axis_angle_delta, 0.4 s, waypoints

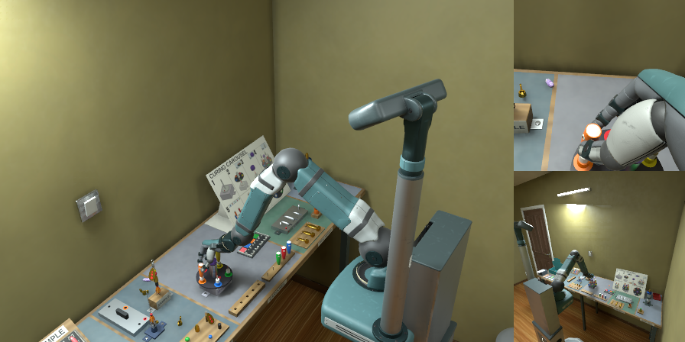R 661 129 122, 21 45 -87, 91 -41 1, 6, tips 16 31 124, 15 61 126, 6 44 68. Base. Camera -366 1064 1317, 54 -67 -51, -79 -61 -4

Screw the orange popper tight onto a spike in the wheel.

position: 0.0 0.0 0.1; rotation: -0.75 0.28 0.61 0.2; gripper: 0.3; thumb: 0.0 0.1 0.0; index: 0.0 -0.1 0.0; middle: 0.0 0.0 0.0
base: 0.0 0.0 0.0
